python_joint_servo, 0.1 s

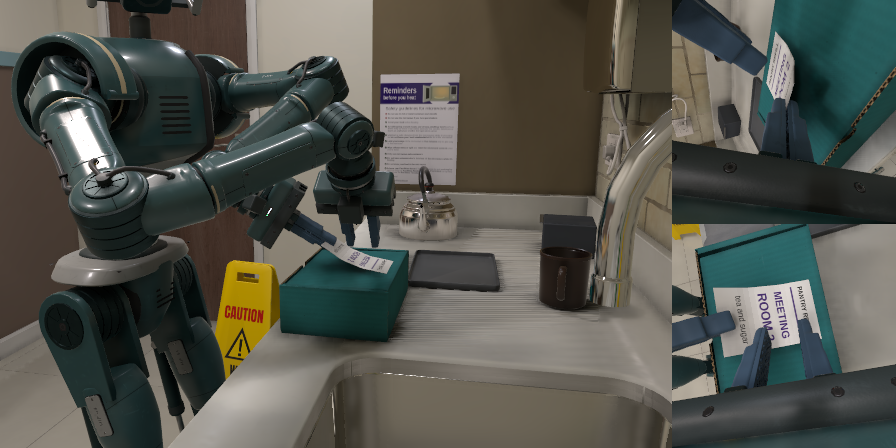R joints 54 39 -49 98 -91 83 -44, 472 -101 131, -2 58 -82, 100 4 0, 28. L joints 96 -18 -117 101 -128 104 42, 406 -74 115, 81 24 -53, -54 -2 -84, 0. Torso joints 475. Base. Camera 685 -973 336, -28 94 -20, 96 28 0
right.servo_j([0.949, 0.683, -0.864, 1.719, -1.582, 1.448, -0.775])
right.gripper.move(0.028)
left.servo_j([1.683, -0.313, -2.043, 1.761, -2.235, 1.821, 0.735])
left.gripper.move(0.000)
torso.move(0.475)
base.move(0.000, 0.000, 0.000)

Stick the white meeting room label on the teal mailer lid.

right.servo_j([0.925, 0.642, -0.897, 1.718, -1.633, 1.405, -0.755])
left.servo_j([1.652, -0.330, -2.074, 1.753, -2.251, 1.819, 0.762])
